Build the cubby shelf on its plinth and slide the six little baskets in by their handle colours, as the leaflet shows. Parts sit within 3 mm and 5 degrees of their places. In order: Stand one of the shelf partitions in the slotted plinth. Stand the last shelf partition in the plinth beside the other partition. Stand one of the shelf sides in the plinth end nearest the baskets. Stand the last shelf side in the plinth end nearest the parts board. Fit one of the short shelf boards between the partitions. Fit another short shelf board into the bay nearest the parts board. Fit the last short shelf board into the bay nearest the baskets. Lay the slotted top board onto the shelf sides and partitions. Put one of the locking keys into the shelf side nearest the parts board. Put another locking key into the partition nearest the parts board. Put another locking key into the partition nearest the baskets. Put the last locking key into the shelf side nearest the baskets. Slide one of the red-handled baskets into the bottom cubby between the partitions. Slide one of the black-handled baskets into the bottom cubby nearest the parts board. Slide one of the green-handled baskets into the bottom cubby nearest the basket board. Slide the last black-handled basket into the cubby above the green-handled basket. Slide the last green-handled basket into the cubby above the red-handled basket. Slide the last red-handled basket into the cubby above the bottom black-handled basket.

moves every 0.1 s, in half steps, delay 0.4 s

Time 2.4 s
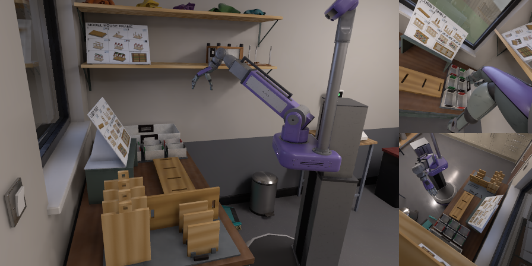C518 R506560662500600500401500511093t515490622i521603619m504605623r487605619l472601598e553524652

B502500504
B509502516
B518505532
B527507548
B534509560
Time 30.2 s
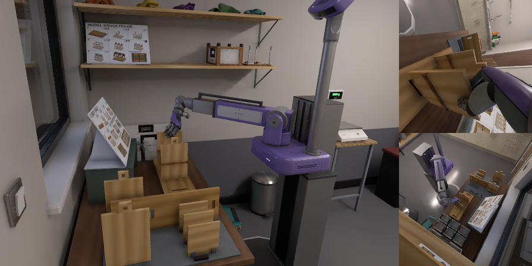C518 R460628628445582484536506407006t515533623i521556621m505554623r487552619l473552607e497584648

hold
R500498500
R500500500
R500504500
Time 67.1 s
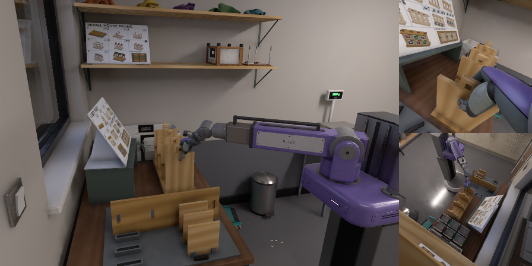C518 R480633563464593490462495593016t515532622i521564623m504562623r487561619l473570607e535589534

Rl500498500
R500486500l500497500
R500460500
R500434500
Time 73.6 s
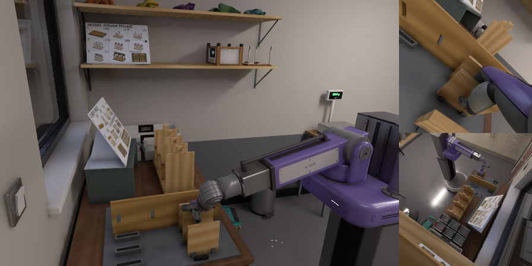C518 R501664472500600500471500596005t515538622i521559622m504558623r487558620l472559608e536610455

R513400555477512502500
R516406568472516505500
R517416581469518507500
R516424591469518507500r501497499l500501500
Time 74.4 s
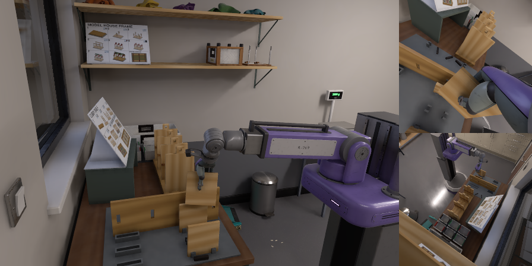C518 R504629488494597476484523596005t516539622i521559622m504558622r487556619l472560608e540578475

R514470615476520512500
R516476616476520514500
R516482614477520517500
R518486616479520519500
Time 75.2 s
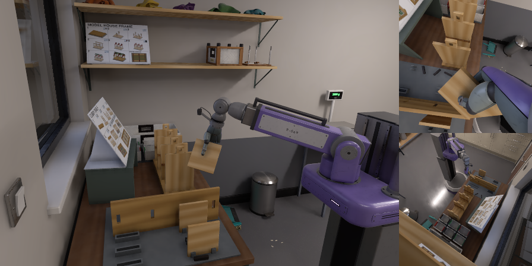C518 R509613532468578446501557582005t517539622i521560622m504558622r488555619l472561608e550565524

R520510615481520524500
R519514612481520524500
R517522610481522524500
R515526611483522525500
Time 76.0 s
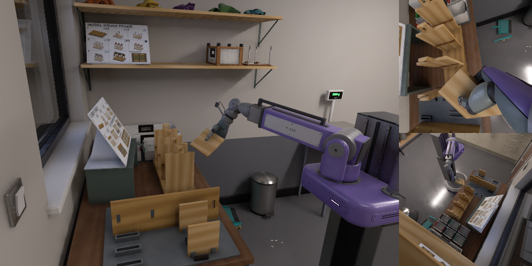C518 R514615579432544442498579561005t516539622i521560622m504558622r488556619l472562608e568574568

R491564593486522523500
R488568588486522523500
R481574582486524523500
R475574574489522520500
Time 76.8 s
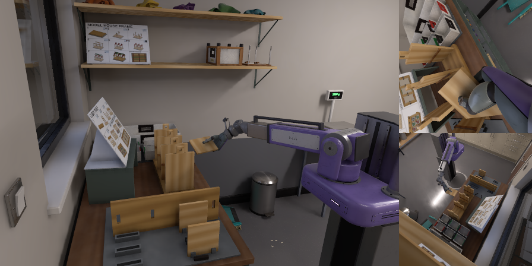C518 R511637620408504462485588545005t516539622i521560622m504558622r488556619l472562608e576605601

hold
hold
hold
hold
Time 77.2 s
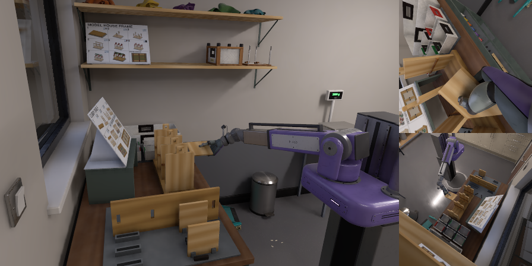C518 R507645627405496469482589543005t516539622i521560622m504558622r488556619l472562608e573618607

hold
R500496494t499515494r500497499l500501500
hold
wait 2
R485498492504502501500
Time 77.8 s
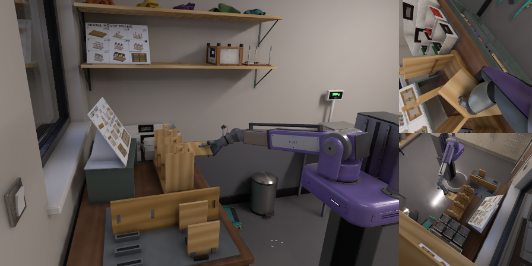C518 R506645627405496469483589543005t516539622i521559622m504558622r487556619l473563608e573618607

R469496484508504500500
R455496480508504500500
R449498481
R443502481494502499500
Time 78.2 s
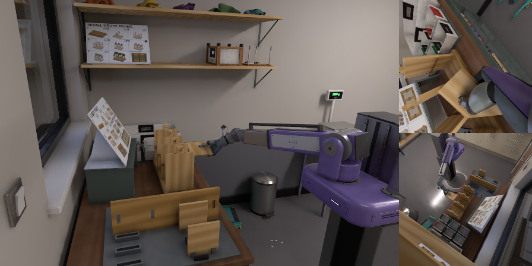C518 R506645627405497469483589543005t516538622i521559622m504558622r487556619l472564608e573618606

R439506480486500497500
R437510482479500493500
R435512481475500492500
R433512479473500493500
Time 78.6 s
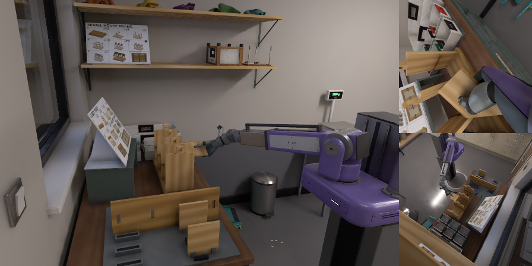C518 R498645623404498471484587547005t516538622i521559622m504558622r487556619l472564608e566618602

R433514479473500493500
R433514479473500491500
R437514482475500492500
R450516485481500495500
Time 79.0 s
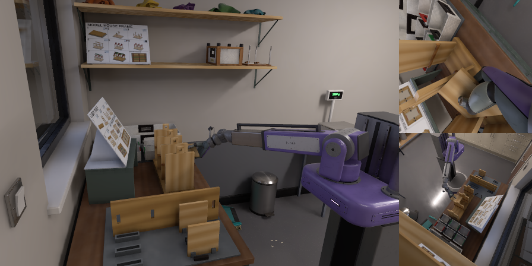C518 R485647620404498471488593535005t516538622i521559622m504558622r487556619l472564608e553618602

R468516490486500497500
R485510494
hold
hold
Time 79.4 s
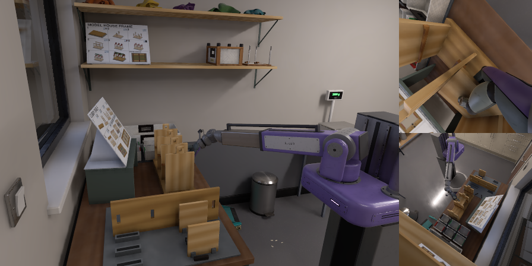C518 R471650615404498472493598517005t516538622i521559622m504558622r487556619l472564608e539619603

R502498499
hold
hold
Rt498516494i499492498r501497499
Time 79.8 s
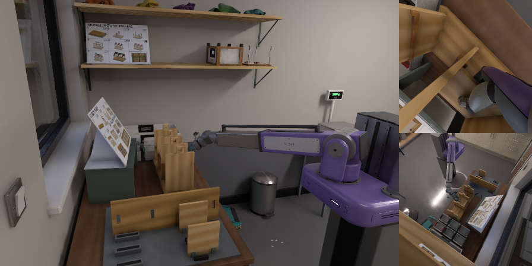C518 R467653614404498472495599511005t516538622i521559622m504558622r487556619l472564608e534621604

hold
R502498499
hold
hold
hold
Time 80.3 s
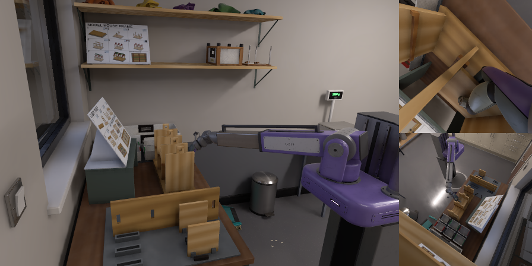C518 R467653614404498472495599511005t516538622i521559622m504558622r487556619l472564608e535621604

R500502500500500502500
R500506500499500504500
R502508500499500504500
R502506499499500504500
hold
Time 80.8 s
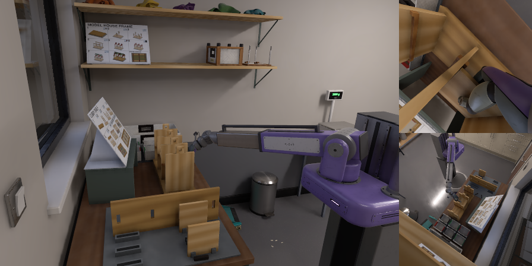C518 R467653614404498472495599511005t516539622i520559622m504558622r488555619l472564608e535621604

hold
Rt499512495i500494498m500496498r500499499
Rt500504499i500498500m500499500r500499500
Rt500499500i500501500m500501500r500501500
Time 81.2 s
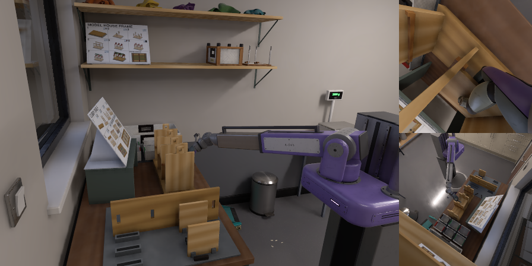C518 R467654615404495472492599510005t515538622i520559622m504557622r488555619l472564608e535624604

Rl500501500
Ri500501500r500501500l500502500
Rt500500499i500501500m500501500r500502500l500502500
Rt500497500i500503501m500503500r500503500l500504500
Rt499492499i500506500m500507500r500508500l500507500
Rt499491499i500507500m500508500r500508500l500505500
Rt500494499i500504500m500505500r500507500
Rt500498500r500504500l500501500
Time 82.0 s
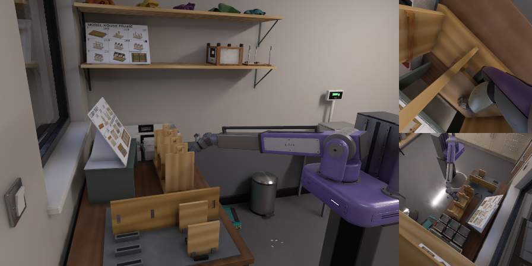C518 R467655615404495472492599510009t516536622i520561622m504559622r488557619l472566608e535624604

R516498504
R543498511l500499500
R572498518l500498500
R587498524
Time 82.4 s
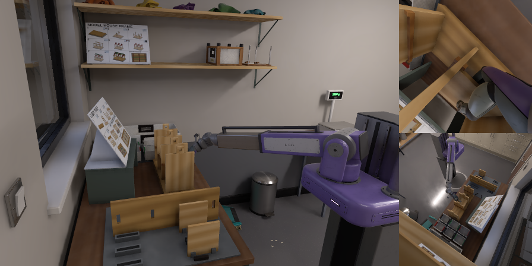C518 R467655615404495472492599510024t515527621i520567623m504567622r488566619l472572608e535624604

R588498520504498501500l500498500
R579496512507492504500l500499500
R563494495515486508500
R541494477522480510500
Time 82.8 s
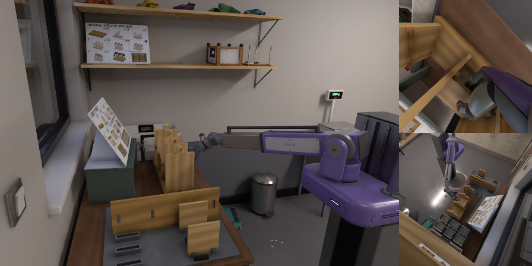C518 R477655617404495472492599510024t515528622i520567623m504567622r488568619l472571608e542624606

R526492463526474513500
R519490457528472513500
R518490455527472515500
R518490455527472515500
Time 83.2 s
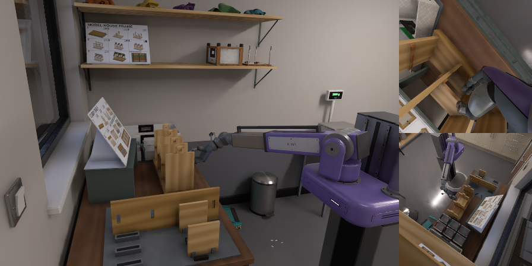C518 R492654619406494465487598517024t515528622i520567623m504567622r488568619l472570608e557624609

R518490455527474515500
R516490453529474516500
R517490451527472515500
R519490451527472515500
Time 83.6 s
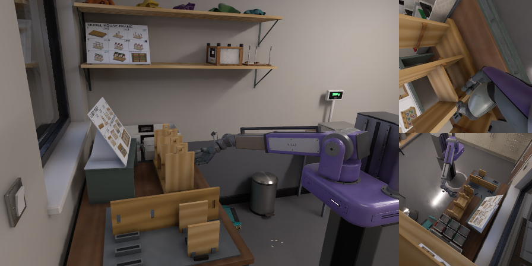C518 R496652610416493447473591531024t515528622i520567623m504567622r488568619l472570608e561625605

R519488451527474515500
R519488451527474515500
R519490449527472515500
R519490449527472515500
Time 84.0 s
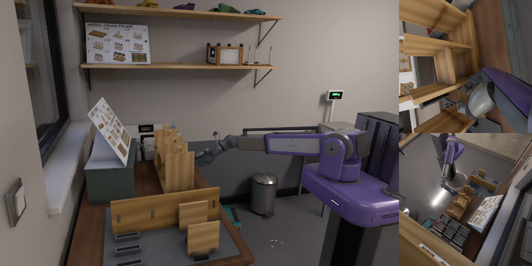C518 R500651600428497431457580542024t515528622i520567623m504567622r488568619l472570608e564625601

R518488447527472515500
R517488449527474517500
R516488446527474517500
R516490446527474517500
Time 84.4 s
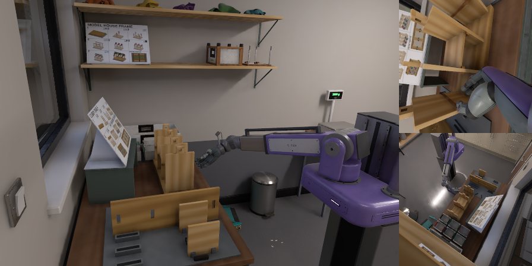C518 R505649589442504419440566546024t515528622i520567623m504567622r488568619l472570608e567624597

R514488446527472515500
R513490448527472515500
R512490445527472517500
R510490445527472517500
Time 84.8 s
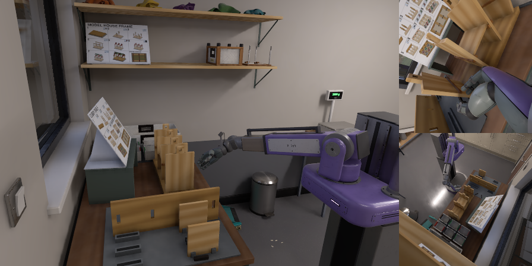C518 R509647578457515411425549545024t515528622i520567623m504567622r488568619l472570608e568623591

R506490444527474517500
R504490445527474517500
R502490445527472517500
R501490447525472517500
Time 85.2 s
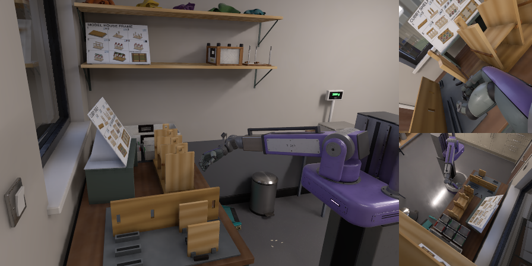C518 R512646567472528408412531537024t515528622i520567623m504567622r488568619l472570608e568620585

R499492446525474517500
R497492446527474517500
R496494458521478514500
R499496479
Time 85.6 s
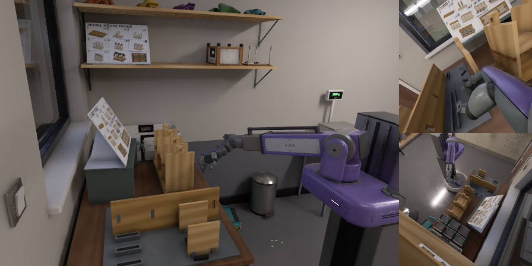C518 R513645556485543411404514523024t515528622i520567623m504567622r488568619l472570608e566617578

R500498494
hold
hold
hold
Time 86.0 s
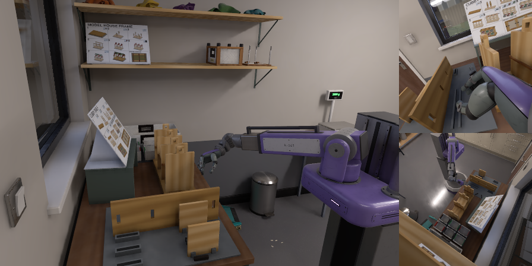C518 R513644547494556417400501508024t515528622i520567623m504567622r488568619l472570608e562613571

hold
R500500500
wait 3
R497496479511488507500
R494492457521478514500
R491490446527472517500
R491492446527472517500
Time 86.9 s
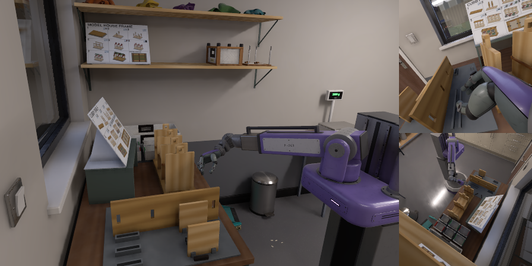C518 R513644547494555417400501508024t515528622i520567623m504567622r488568619l472570608e562613571

R491492448525472517500
R491492448525472517500
R488490449525472517500
R488492449525472517500
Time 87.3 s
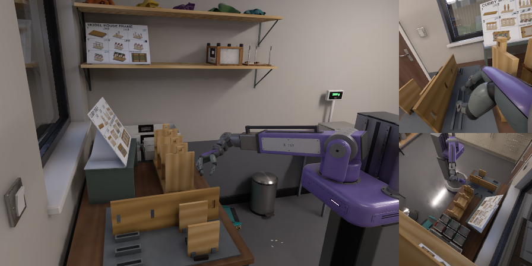C518 R512643540499565424400493495024t515528622i520567623m504567622r488568619l472570608e559610566

R488490451525472517500
R488490451525472517500
R487490453523472516500
R487490453523470516500
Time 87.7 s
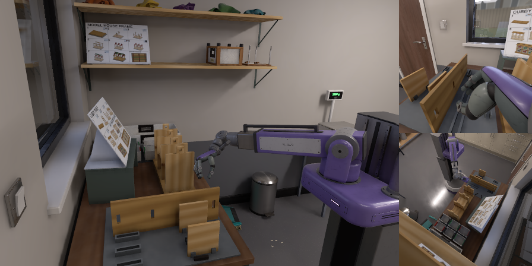C518 R511642530505578437405484474024t515528622i520567623m504567622r488568619l472570608e554606557

R489490456523470516500
R488490458523470516500
R488490460523470516500
R488490460521470514500
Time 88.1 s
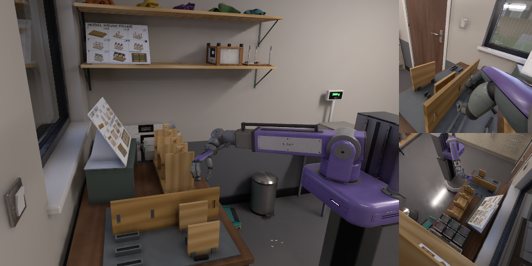C518 R508641520506588453415480452024t515528622i520567623m504567622r488568619l472570608e548601548

R490492460521468514500
R491494463521468514500
R490494465521468514500
R492496465519468513500
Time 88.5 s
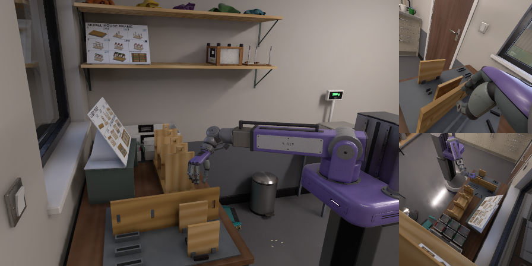C518 R505639512504595469430481431024t515528622i520567623m504567622r488568619l472570608e543596539

R494496467520466511500
R495498470520466509500
R495500472520466509500
R496502474518466509500
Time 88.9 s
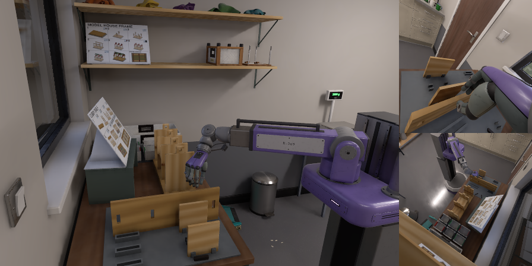C518 R503638505500599485449487415024t515528622i520567623m504567622r488568619l472570608e538592530

R498502475518464509500
R500504475518464509500
R502506478518464509500
R504508478519464507500
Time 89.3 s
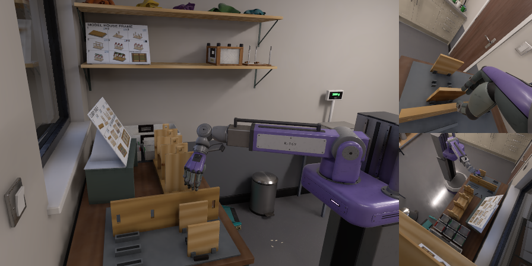C518 R501638499494600499472497404024t515528622i520567623m504567622r488568619l472570608e533588521

R503510480519464507500
R503512482517466506500
R503516486513472505500
R504518491511478505500
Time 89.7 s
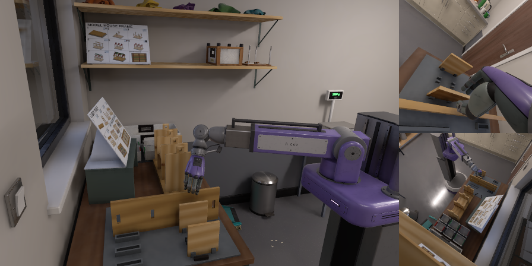C518 R501639494486599509497509400024t515528622i520567623m504567622r488568619l472570608e530587513

R503512495
hold
hold
hold
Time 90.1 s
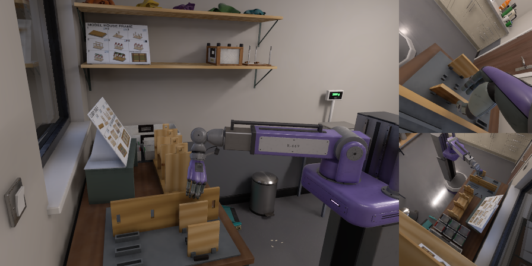C518 R501642491479596517519521404024t515528622i520567623m504567622r488568619l472570608e528587505

hold
hold
R501498502
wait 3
R500526500
R500554500
R502576500
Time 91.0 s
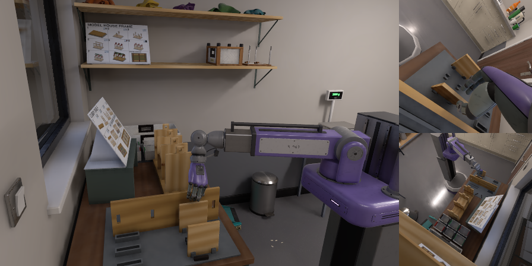C518 R501644490477595519524524406024t515528622i520567623m504567622r488568619l472570608e528588504

R502578500t500502500i501499500m500499500r500498500l500497500
R502570500t500505500i501496500m500496500r500495500l500494500
R502554500r500495500
R502530500t500504500i500496499m500496500r500495500l500496500
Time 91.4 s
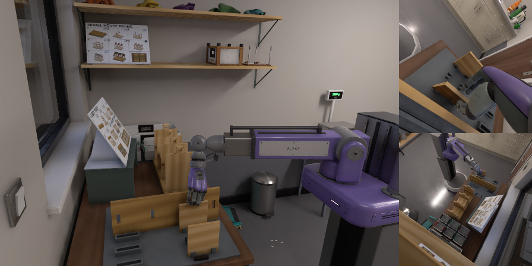C518 R501651490477595519524524406024t515528622i520567623m504567622r488568619l472570608e528593504

Rt500504500i500495499m500496500r500495500l500496500
Rt500504500m500496500r500495500
Rt500504500i500499500m500496500r500495500l500496500
Rt500504500m500496500r500495500l500496500
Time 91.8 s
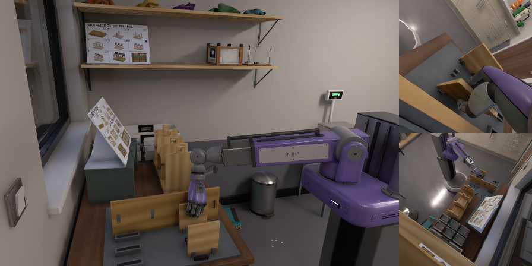C518 R501665490477595519524524406017t515532622i521564623m504563623r488563619l472564608e528604504

Rt500499500m500498500r500499500l500496500
Rm500501500l500496499
Rl500496499
Ri500499500
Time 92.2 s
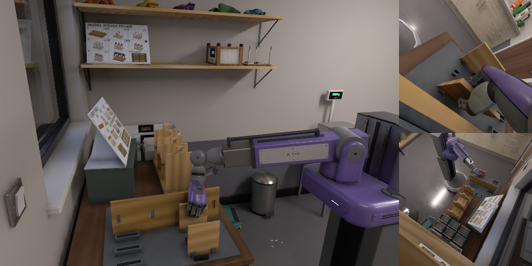C518 R501665490477595519524524406009t515535622i521560622m504559623r487557620l472560608e528606504

Rl500500501
hold
Ri500499500
Ri500497500l500499500
Ri500496499
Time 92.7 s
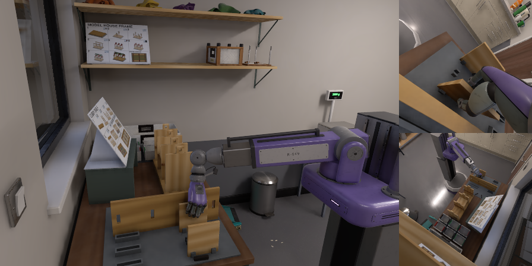C518 R501665490477595519524524406011t515534622i521560622m504560623r487557620l472554607e528605504

Ri500495499
Rt500505499i500499500m500499500r500499500l500501500
Rt501513496i499496499m500497499r500498499
Rt502519493i499493498m500495498r500497499
Rt502519492i499491497
